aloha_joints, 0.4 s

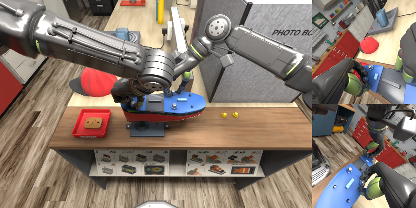R joints 84 34 -78 85 115 -74 -54, 477 -64 1006, -1 3 -100, -21 98 3, 19, tips 16 29 125, 24 63 126, 6 64 126, -10 40 66, -21 39 60. L joints 113 13 -110 112 84 -101 144, 423 74 1005, 1 3 -100, -64 -77 -3, 21, tips 15 -28 124, 24 -65 125, 6 -64 125, -10 -40 66, -21 -39 59. Torso joints 422. Base. Head 0 50. Camera 100 -1 1386, 64 0 -77, 0 -100 0
[1.977, 0.232, -1.919, 1.963, 1.464, -1.760, 2.513, 0.22, 0.015, -0.028, 0.124, 0.024, -0.065, 0.125, 0.006, -0.064, 0.125, -0.010, -0.040, 0.066, -0.021, -0.039, 0.059, 1.468, 0.589, -1.354, 1.489, 2.008, -1.299, -0.934, 0.20, 0.016, 0.029, 0.125, 0.024, 0.063, 0.126, 0.006, 0.064, 0.126, -0.010, 0.040, 0.066, -0.021, 0.039, 0.060, 0.422, 0.000, 0.000, 0.000, -0.001, 0.872]

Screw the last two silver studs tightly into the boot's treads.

[1.979, 0.240, -1.920, 1.975, 1.449, -1.750, 2.490, 0.12, 0.015, -0.030, 0.124, 0.024, -0.059, 0.125, 0.006, -0.057, 0.125, -0.010, -0.040, 0.066, -0.021, -0.038, 0.059, 1.464, 0.607, -1.357, 1.521, 1.989, -1.265, -0.893, 0.00, 0.015, 0.036, 0.125, 0.023, 0.056, 0.125, 0.006, 0.059, 0.125, -0.010, 0.040, 0.066, -0.021, 0.039, 0.059, 0.422, 0.000, 0.000, 0.000, 0.000, 0.872]
